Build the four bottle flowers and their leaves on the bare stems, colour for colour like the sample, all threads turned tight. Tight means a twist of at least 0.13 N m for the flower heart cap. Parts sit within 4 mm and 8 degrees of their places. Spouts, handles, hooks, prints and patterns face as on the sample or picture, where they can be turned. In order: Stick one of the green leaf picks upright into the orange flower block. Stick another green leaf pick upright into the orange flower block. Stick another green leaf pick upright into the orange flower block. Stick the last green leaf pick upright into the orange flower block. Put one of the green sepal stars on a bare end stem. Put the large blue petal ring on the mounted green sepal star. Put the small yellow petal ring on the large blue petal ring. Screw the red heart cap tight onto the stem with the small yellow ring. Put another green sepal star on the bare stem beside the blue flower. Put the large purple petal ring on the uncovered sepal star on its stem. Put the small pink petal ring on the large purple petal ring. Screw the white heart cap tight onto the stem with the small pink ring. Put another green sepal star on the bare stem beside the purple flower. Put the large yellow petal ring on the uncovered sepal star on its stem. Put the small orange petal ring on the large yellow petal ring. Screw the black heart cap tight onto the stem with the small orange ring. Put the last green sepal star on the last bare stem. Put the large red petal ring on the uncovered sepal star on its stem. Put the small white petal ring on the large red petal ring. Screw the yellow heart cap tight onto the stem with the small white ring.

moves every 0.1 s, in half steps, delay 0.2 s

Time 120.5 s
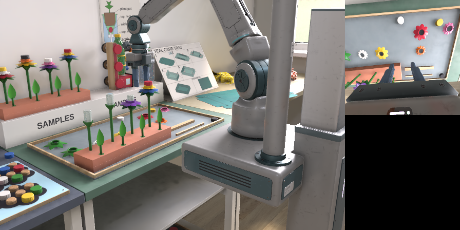C517 R468578599501600499564500577045e532479557

R532538594501498502500
R531540592
R533544591
R533546591500500500500
R532548589
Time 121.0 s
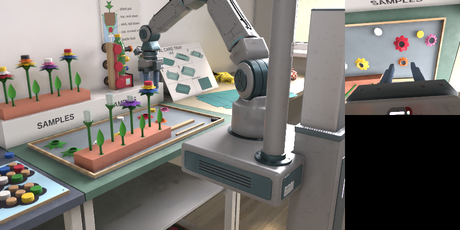C517 R476589625500600500563500577045e533493572

R531552587500498500500
R529560581
R527568571
R518564550
R509552525
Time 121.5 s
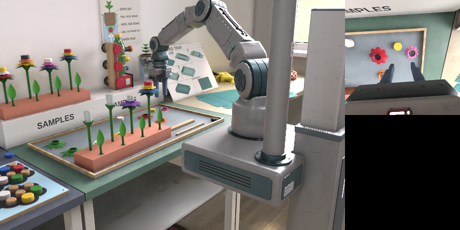C517 R485604649500600499563501578045e533514585

R503532508
R501516502
R500506500
R500504500
hold
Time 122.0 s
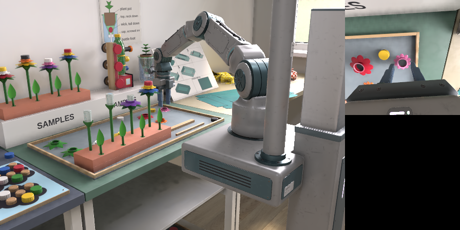C517 R487614654500600499563500578045e532520587

hold
hold
hold
R499504498501490502500e509500503
R497506499501478502500
R500508500500472500500
